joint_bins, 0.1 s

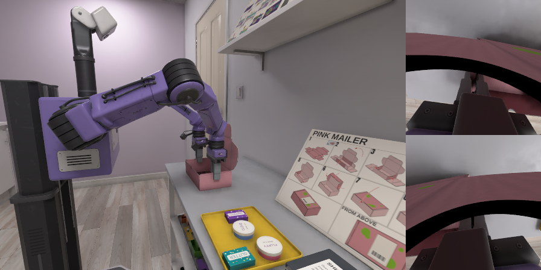R joints 117 21 50 93 -43 -73 76, 514 -94 57, 1 0 -100, 1 -100 0, 9. L joints 119 28 49 98 -44 -73 75, 510 129 66, 1 -2 -100, 1 -100 2, 13. Torso joints 645. Base. Camera 212 -817 362, 32 93 -16, 95 -32 0

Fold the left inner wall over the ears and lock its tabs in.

128 128 128 128 128 128 128 0 129 127 128 128 129 127 128 0 128 128 128 128
